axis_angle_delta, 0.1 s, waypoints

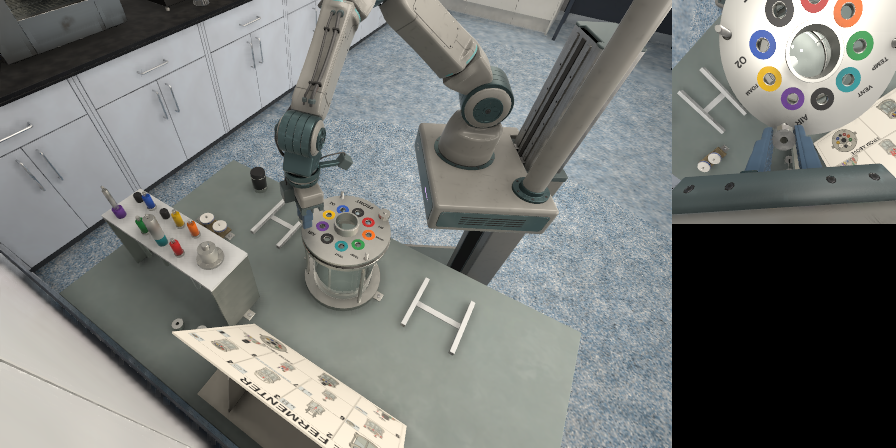R 476 285 252, 1 0 -100, -43 90 0, 25. Base. Camera 402 784 840, 0 -64 -77, -100 -4 3

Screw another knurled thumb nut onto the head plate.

position: 0.0 0.1 -0.7; rotation: 0.02 1.00 -0.05 0.5; gripper: 0.0
base: 0.0 0.0 0.0
